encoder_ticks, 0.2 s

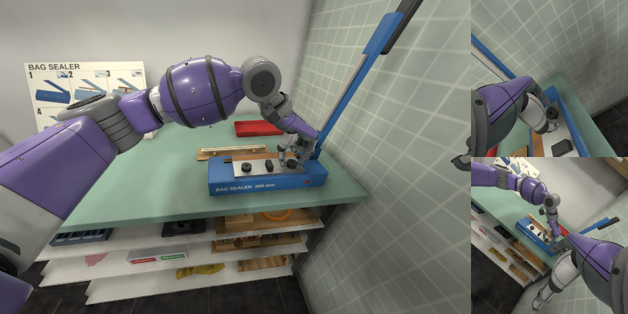R joints 63 145 13 132 -20 48 173, 338 -152 261, 0 0 -100, 80 60 -1, 96, tips 15 -12 123, 21 106 124, 4 106 125, -13 107 122. L joints 126 35 -76 98 88 -67 4, 562 13 85, 0 0 -100, -50 87 0, 17, tips 15 -24 124, 15 -69 125, 6 -43 74, -10 -40 66. Torso joints 245. Base. Head 22 37. Camera 213 32 340, 74 30 -61, 37 -93 0
2766,3699,2193,3554,1821,2592,4013,96,15,-12,123,21,106,124,4,106,125,-13,107,122,3479,2444,1187,3167,3051,1291,2090,17,15,-24,124,15,-69,125,6,-43,74,-10,-40,66,245,0,0,2048,2296,2472

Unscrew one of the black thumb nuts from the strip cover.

2765,3698,2192,3553,1821,2592,4013,96,15,-12,123,21,106,124,4,106,125,-13,107,122,3449,2403,1232,3049,3201,1225,1764,19,15,-23,124,15,-70,126,6,-43,74,-10,-41,66,245,0,0,2048,2296,2472
